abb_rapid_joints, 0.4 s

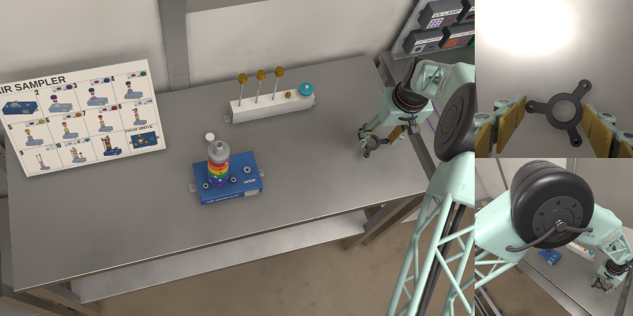R joints 33 59 80 0 40 -24, 811 -500 928, 2 -1 -100, 15 99 -1, 83. Torso joints 265. Base. Camera 318 148 2151, 39 -15 -91, -25 -97 5
MoveAbsJ [32.6,58.7,80.4,0.0,39.7,-23.9], vmax, fine, tool0;
g_MoveTo 82.6;
Set_torso [264.9];
Set_base [0.0,0.0,0.0];

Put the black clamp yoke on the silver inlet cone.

MoveAbsJ [27.7,52.8,87.3,0.0,39.9,-15.2], vmax, fine, tool0;
g_MoveTo 76.3;
Set_base [0.0,0.2,0.0];
